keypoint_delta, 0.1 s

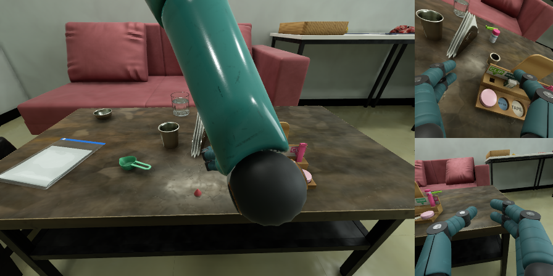R 446 244 178, 8 1 100, 100 3 -8, 21, tips 0 -20 146, 12 18 147, -12 18 146. L 58 235 339, 0 42 91, 95 -28 13, 94, tips 0 58 146, 12 -52 147, -12 -53 147. Base. Head 14 32. Camera 340, 0 52 85, 100 0 0

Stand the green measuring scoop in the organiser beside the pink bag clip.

R500500500504500500495500501t500500500i500500500m500500500 L444476524475548482521557449t500493499i500512495m500511497 B500500500
